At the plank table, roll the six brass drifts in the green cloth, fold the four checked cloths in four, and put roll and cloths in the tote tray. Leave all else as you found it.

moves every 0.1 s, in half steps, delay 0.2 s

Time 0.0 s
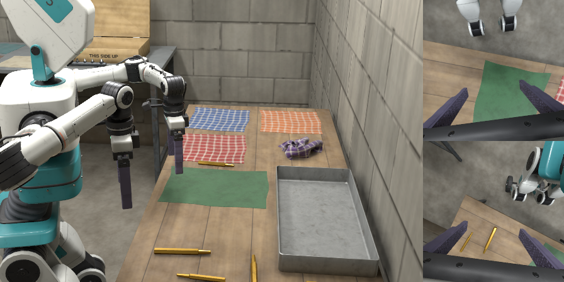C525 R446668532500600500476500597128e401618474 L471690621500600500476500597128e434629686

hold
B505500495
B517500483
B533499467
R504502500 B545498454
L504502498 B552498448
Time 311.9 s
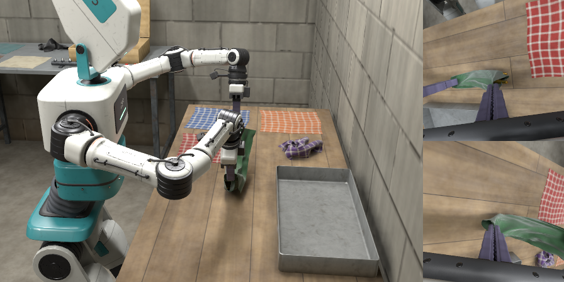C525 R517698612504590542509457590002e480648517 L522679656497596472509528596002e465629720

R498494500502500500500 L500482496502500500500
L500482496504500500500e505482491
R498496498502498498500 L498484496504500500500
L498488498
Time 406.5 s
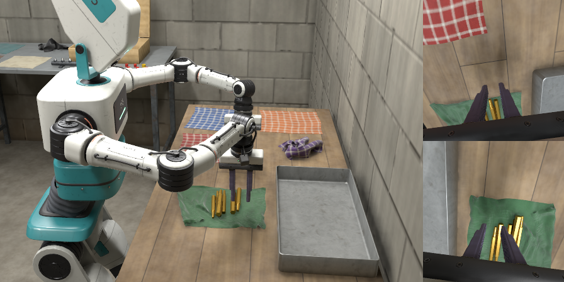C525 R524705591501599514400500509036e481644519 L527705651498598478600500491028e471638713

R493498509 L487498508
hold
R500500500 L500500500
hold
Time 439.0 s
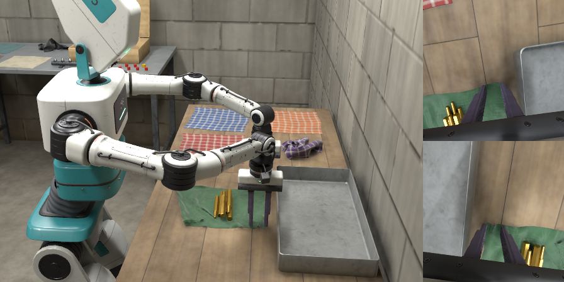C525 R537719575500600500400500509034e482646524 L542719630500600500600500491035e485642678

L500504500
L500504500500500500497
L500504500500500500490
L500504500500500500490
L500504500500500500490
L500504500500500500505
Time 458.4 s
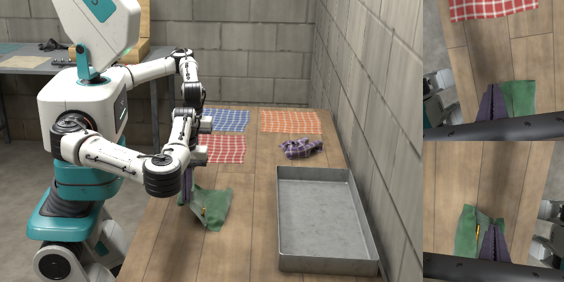C525 R482701580500600500400500510002e474640505 L485699636500600501600500491002e473628710

R502496498 L506496497
R507494495 L511492495
R509492493 L515490494
R509492493 L515488494
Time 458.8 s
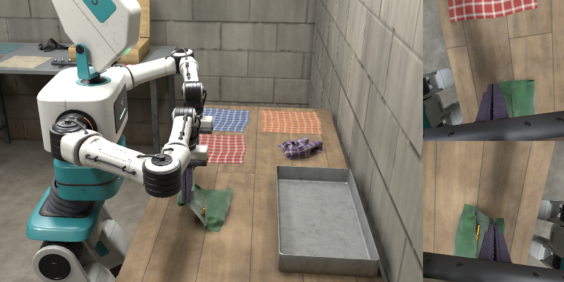C525 R483701580500600500400500509002e474640505 L486699635500600500600500491002e474628709

R511492495 L515488494
R511492493 L517488494
R513492492 L519490494
R515492492 L519490494
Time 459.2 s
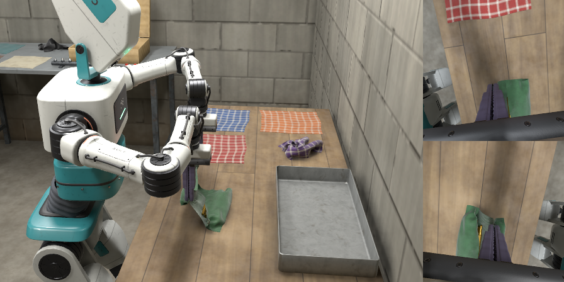C525 R485699579500600501400500509002e474639505 L489697634500600500600500491002e474627708

R515494494 L519490494
R515494494 L519492494
R515494494 L519494494
R515496494 L520494496
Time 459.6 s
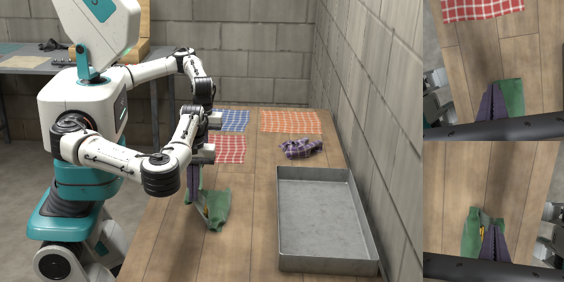C525 R488698578500600500400500509002e473639504 L494694633500600500600500491002e476626705

R515496494 L520494496
R516496496 L520494496
R514496496 L518496496
R513496494 L518496496
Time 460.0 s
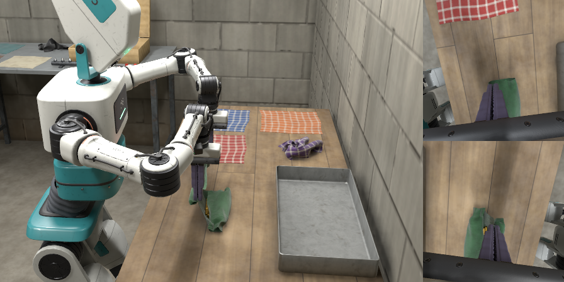C525 R492697576500600501400500510002e473638504 L498693632500600501600500491002e477626703

R513496494 L518496496
R512496497 L516496498
R508498497 L510498499e500492498
hold
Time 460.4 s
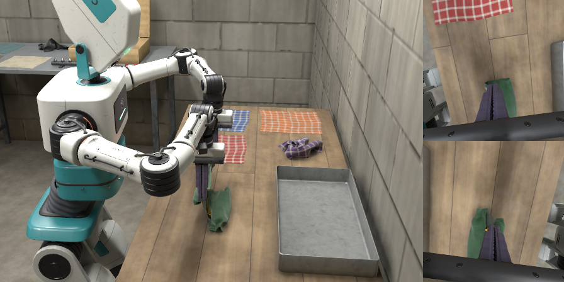C525 R495697576500600501400500510002e473638504 L502692631500600500600500491002e478626702

hold
hold
hold
hold
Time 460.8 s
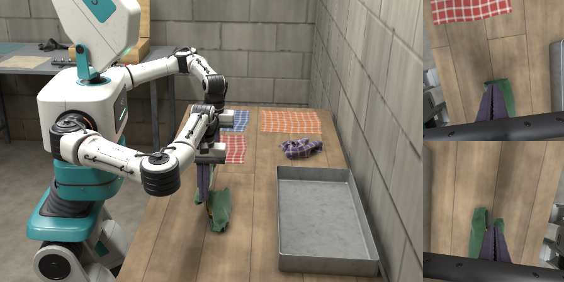C525 R496697575500600500400500510002e473638504 L503692631500600500600500491002e478625701

R504502498 L506502499
R510506497 L512506497
R512508497 L516510496
R514508496 L518512496
R513508494 L520512498
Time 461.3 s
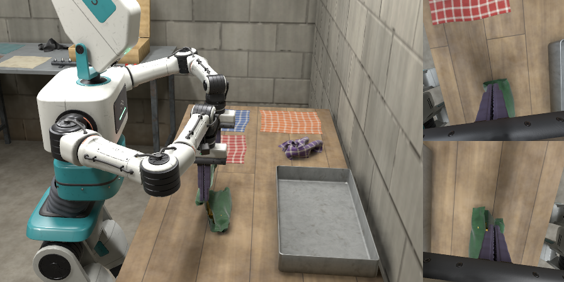C525 R497697575500600500400500510002e473638504 L504692630500600500600500491002e478625700

R513510494 L522512497
R515510494 L522512495
R515512494 L522514495
R515514494 L522516495
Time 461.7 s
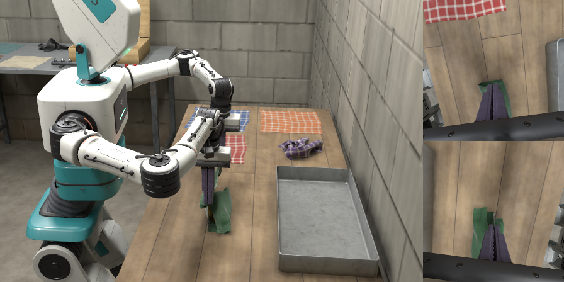C525 R500699574500600500400500509002e473639504 L509695630500600500600500491002e479627698

R515514494 L522518495
R515514494 L522520495
R516514496 L522520497
R516516496 L520522498
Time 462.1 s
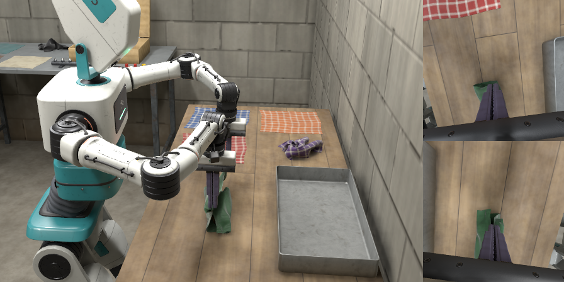C525 R503702573500600501400500510002e473641504 L513699628500600501600500491002e481629695

R513516494 L518522496
R511514495e500500500 L516520496
R511514495e500500500 L514520498
R512514497e500504500 L514520498
